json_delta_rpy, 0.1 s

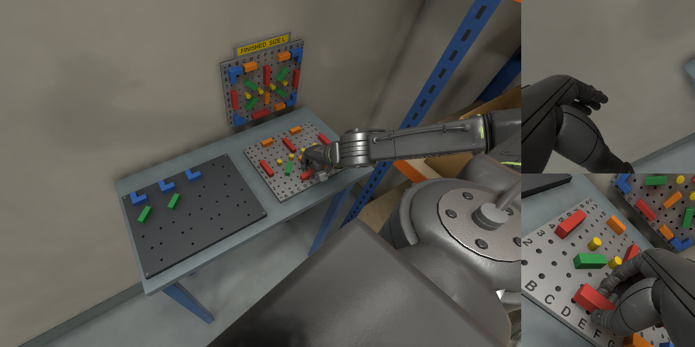R 355 -418 924, 0 0 -100, 99 -14 0, 10, tips 13 28 104, 20 51 105, 5 51 105, -8 34 48, -18 34 44. L 460 220 1209, 0 0 -100, -100 0 0, 81, tips 13 10 103, 18 -89 104, 3 -90 105, -11 -90 102, -24 -88 86. Base. Head -38 53. Camera 110 -47 1480, 47 -37 -80, -62 -78 0

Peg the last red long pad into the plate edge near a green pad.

{"right": {"position": {"x": 0.2, "y": 0.1, "z": -0.8}, "rotation": {"roll": -0.2, "pitch": -0.3, "yaw": -0.5}, "grip": 0.00}}
